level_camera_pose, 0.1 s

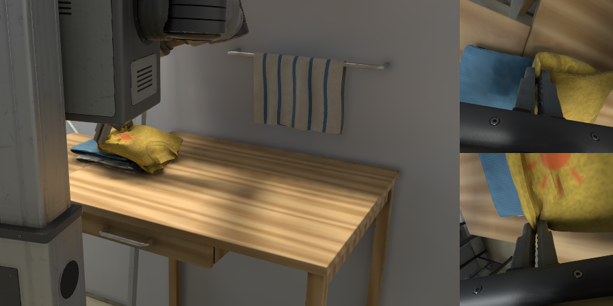R -336 438 1470, -37 87 31, 83 46 -31, 5. L -291 437 1627, 26 95 18, 92 -19 -34, 6. Base. Camera 524, 1 31 95, 100 -3 0
R416610618463587531583546469005 L427609657526595518592481466006 B500500500

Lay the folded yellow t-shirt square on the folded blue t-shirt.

R413609619465588531584545468006 L425609657525595517592482465006
